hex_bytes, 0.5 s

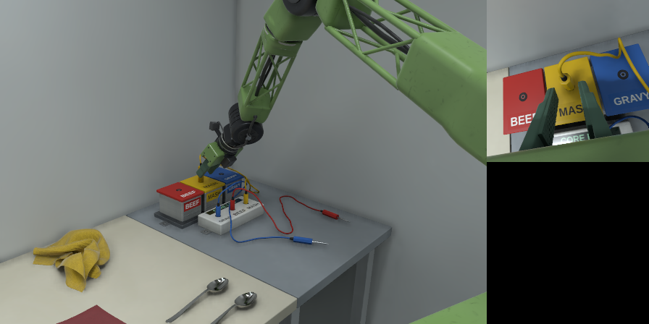R -103 547 1420, -49 77 41, 64 0 77, 31. Base. Camera 662, 1 34 94, 100 -3 0

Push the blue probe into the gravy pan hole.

73B7A637CA946F9731B28800800800
